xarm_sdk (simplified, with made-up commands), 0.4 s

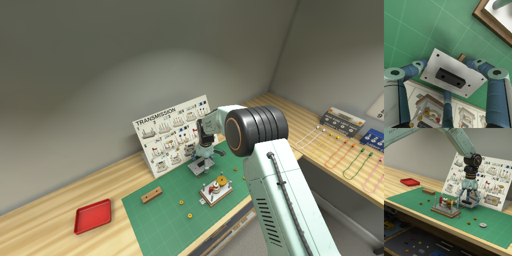R 574 81 22, 0 0 -100, -50 86 0, 84, tips 0 -52 147, 42 23 146, -43 24 146. Base. Camera 57 201 724, 75 -8 -66, -11 -99 0
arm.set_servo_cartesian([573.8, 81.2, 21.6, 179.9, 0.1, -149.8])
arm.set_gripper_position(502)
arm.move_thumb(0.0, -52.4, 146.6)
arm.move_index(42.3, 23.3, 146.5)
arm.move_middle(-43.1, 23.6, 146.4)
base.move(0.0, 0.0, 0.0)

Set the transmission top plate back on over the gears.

arm.set_servo_cartesian([571.4, 80.4, 62.5, 179.9, 0.2, -149.8])
arm.set_gripper_position(412)
arm.move_thumb(0.0, -47.2, 146.5)
arm.move_index(31.4, 18.7, 144.7)
arm.move_middle(-32.5, 19.2, 145.0)
base.move(0.0, 0.1, 0.0)
